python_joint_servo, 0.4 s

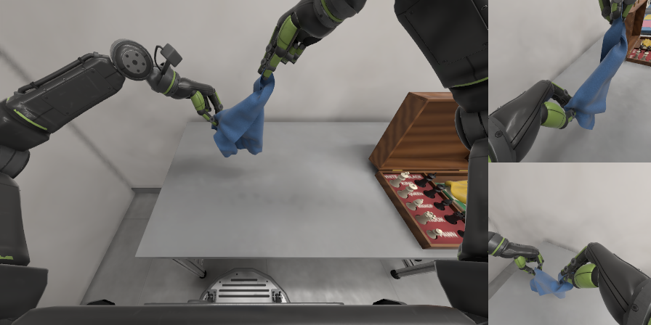R joints 103 35 -61 101 84 -85 74, 483 -47 396, -2 48 -88, 100 6 1, 0, tips 12 40 125, 24 45 124, 5 50 126, -10 43 56, -22 42 51. L joints 94 45 -76 97 102 -62 27, 500 82 252, -23 -36 -90, -84 55 -1, 0, tips 17 -44 122, 24 -56 125, 5 -54 124, -10 -43 56, -22 -42 51. Torso joints 344. Base. Head 0 49. Camera 101 0 530, 66 0 -75, 0 -100 0
right.servo_j([1.806, 0.614, -1.059, 1.758, 1.460, -1.488, 1.290])
right.gripper.move(0.000)
right.move_thumb(0.012, 0.040, 0.125)
right.move_index(0.024, 0.045, 0.124)
right.move_middle(0.005, 0.050, 0.126)
right.move_ring(-0.010, 0.043, 0.056)
right.move_little(-0.022, 0.042, 0.051)
left.servo_j([1.634, 0.793, -1.331, 1.695, 1.785, -1.088, 0.472])
left.gripper.move(0.000)
left.move_thumb(0.017, -0.044, 0.122)
left.move_index(0.024, -0.056, 0.125)
left.move_middle(0.005, -0.054, 0.124)
left.move_ring(-0.010, -0.043, 0.056)
left.move_little(-0.022, -0.042, 0.051)
torso.move(0.344)
base.move(0.000, 0.000, 0.000)
head.move(-0.001, 0.850)

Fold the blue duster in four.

right.servo_j([1.805, 0.615, -1.058, 1.760, 1.460, -1.488, 1.291])
right.move_thumb(0.018, 0.071, 0.112)
right.move_index(0.020, 0.036, 0.120)
right.move_middle(0.005, 0.036, 0.118)
right.move_little(-0.021, 0.042, 0.051)
left.servo_j([1.634, 0.793, -1.331, 1.695, 1.785, -1.089, 0.471])
left.move_thumb(0.018, -0.059, 0.115)
left.move_index(0.021, -0.044, 0.120)
left.move_middle(0.005, -0.046, 0.120)
left.move_ring(-0.011, -0.043, 0.057)
left.move_little(-0.022, -0.042, 0.052)
